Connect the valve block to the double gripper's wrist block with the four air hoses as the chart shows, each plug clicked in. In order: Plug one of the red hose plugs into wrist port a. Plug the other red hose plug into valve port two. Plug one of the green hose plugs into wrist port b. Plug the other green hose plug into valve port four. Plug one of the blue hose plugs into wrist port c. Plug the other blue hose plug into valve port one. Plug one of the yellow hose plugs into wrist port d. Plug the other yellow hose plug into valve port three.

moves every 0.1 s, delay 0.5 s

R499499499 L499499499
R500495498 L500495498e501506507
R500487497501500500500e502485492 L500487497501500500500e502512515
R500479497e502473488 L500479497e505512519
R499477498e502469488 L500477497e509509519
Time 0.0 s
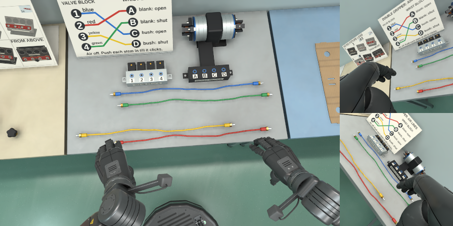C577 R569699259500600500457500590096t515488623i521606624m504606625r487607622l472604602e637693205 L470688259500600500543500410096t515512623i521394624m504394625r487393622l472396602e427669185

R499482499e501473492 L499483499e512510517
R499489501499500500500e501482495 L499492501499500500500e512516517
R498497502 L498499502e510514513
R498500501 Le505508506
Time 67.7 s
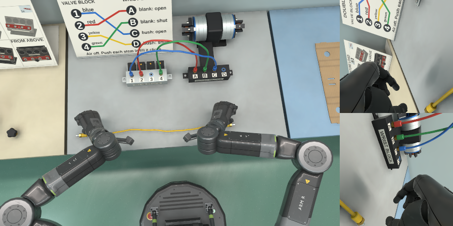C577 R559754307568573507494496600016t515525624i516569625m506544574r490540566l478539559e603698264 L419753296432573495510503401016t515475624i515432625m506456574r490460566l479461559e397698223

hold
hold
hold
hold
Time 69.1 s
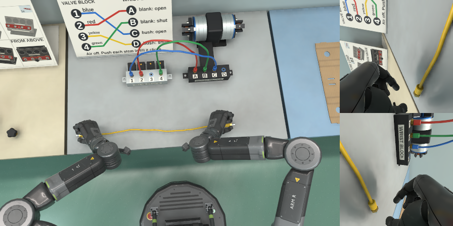C577 R559760301576564507491500600016t515525624i516569625m506544574r490540566l478539559e596694266 L414760290424564494508500400016t515475624i515432625m506456574r490460566l479461559e396701221

R501513499 L501513499e504504505
R501508499 L501507499e502501503
L501503499
L501502499500501500500
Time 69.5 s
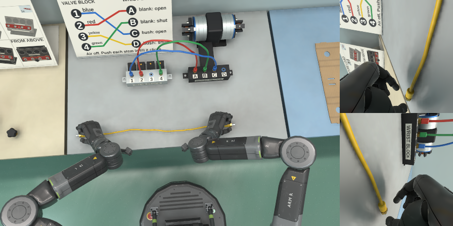C577 R560766301577564506493500600016t515525624i516569625m506544574r490540566l478539559e595698267 L415766290424564494508500400016t515475624i515432625m506456574r490460566l479461559e396703223

hold
Rt502499500i500498500
Rt501503500i500497500 Lt501497500i500503500
R501500499t501505500i500495500 L500500499t501495500i500505500
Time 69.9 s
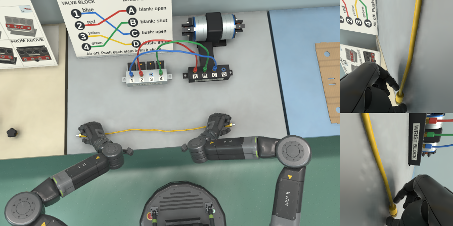C577 R559771301577564506493499600016t514526624i515569625m506544574r490540566l478539559e594701267 L416771290424564494508500400015t514475624i515432625m506456574r490460566l479461559e398705225

R501499499 L500499499
Rt502505500i501494500 Lt501495500i501506500
Rt501504500i501494500 L501499498t501496500i501506500
Rt501504500i501493500 Lt501496500i501507500
Rt501504500i501493500 Lt501496500i501508499
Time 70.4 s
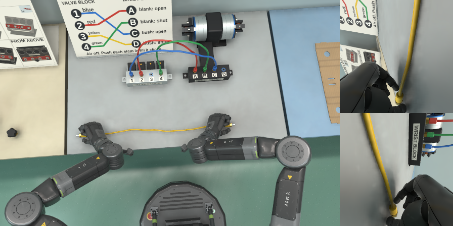C577 R559771301577564506492499600015t513526624i514569625m506544574r490540566l478539559e594702267 L416771290423564495507501400015t514474624i515432625m506456574r490460566l479461559e398705225

Rt500504500i501492499 Lt500496500i501508499
Rt500504500i501491499 Lt501500500i501506499
R502499498499500501500t501506498i502490497 L500499498500499500500t501489496i502514495m500500499r500500499l500499499
R502495498499501503500t502518493i504479492m500500497r500500498l501501498 L500495498501498498500t503478491i505524490m500500497r500500497l500499498
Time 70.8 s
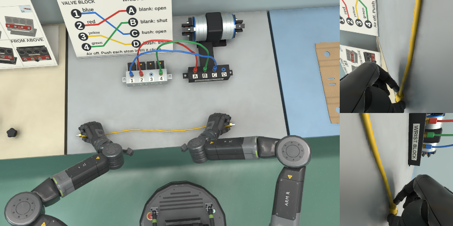C577 R559771301577564506492499600007t514532624i515564626m506544574r490540566l478539559e594702267 L416771290423564495507500400007t514468624i515436626m506456574r490460566l479461559e398705225

R502490499500502505500t504528487i506470485r500500497 L500489499503496496500t504469486i506530485l501500497
R503481501502503509500i505473487m500500497r500500497l501501497 L500480500507494493500t503473488i505526487m500500497r500500497l501500497
R505475502503503513500t502520493i502481492m500500497r500500497e524485491 L501474500510491490500t502481493i504518492m500500497r500500497
R507473505503503515500t501514495i502486495m500500497r500500497l500500498e527484489 L503471502511490489500t501487496i502513495m500500497l500500498
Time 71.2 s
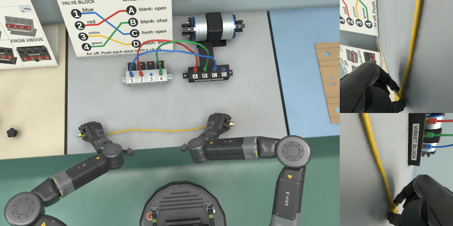C577 R559771301576564506492499600003t515534625i515561627m506544574r490540566l478539559e594702267 L416771290423564495507501400004t515467625i515440626m506456574r490460566l479461559e398705225

R509473509502504515500t502514495m500500497r500500497l500500498 L505471505511489489500i501514495m500500497r500500497l500500498
R512474514502504515500m500500497r500500497l500500498 L508472509511489489500m500500497l500499498
R514472519503504515500t502515495m500500497l500501498 L510472512511489488500t502486495m500500497r500499497l500499498
R517472522503504516500m500500497r500501497l500501498 L513472515511489488500
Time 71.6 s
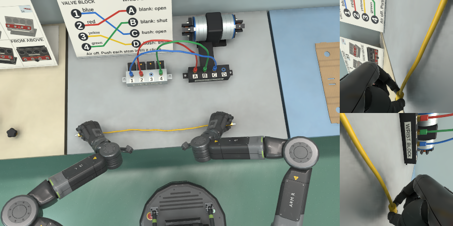C577 R560765301568573505496497600002t515535624i516558626m506544570r490540562l479540556e600698265 L416765290431572495516508402001t515465624i517442626m506456570r490460562l479461555e396703222

R519474523503504515500 L515472517511490489500m500500497r500499498l500499498e509490512
R520475525503504515500m500500497l500501498 L518473519512490489500
R519478525503503515500m500501498r500501499 L519476519511490489500
R518484526503503516500t502517494i503484494e519502487 L519484520511489488500i502513495m500499499r500499499l500499500
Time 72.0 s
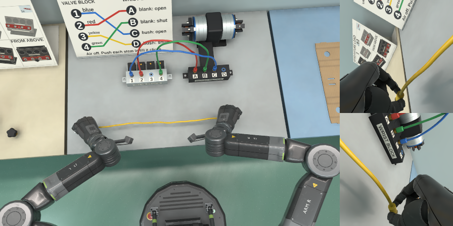C577 R563754307551586504503494600002t515534624i516558626m506544566r490540559l479540553e612693259 L419754294444583497533520408002t515466624i516442626m507456566r490459559l479460553e396701221

R518491526503504516500r499501499e516505489 L519491520512489488500
R518496525503504515500t502520493i503481493r499501499e513506491 L518497519511489489500
R518498525503504515500t502523491i503478491 L518497519511490489500
R518499525503504515500t503525490i505476489 L519499519512490488500
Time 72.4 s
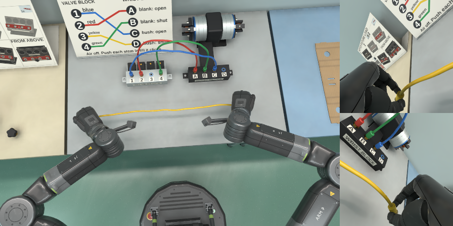C577 R569746316534594505509492599002t515534624i516558626m507545564r490541557l478541551e620692255 L425745301457590503548526416002t515466624i516442625m507456564r490459557l478459551e398698225

R517499525503504515500t503528488i501472486 L519499520512490488500
R516499524503504515500t508528487i497470484 L520499519511490489500
R514499525503503515500t512525489i503472486r500501500 L522499518511489489500
R510499524503504515500t513527488i504471485 L527499514512489488500e520504517
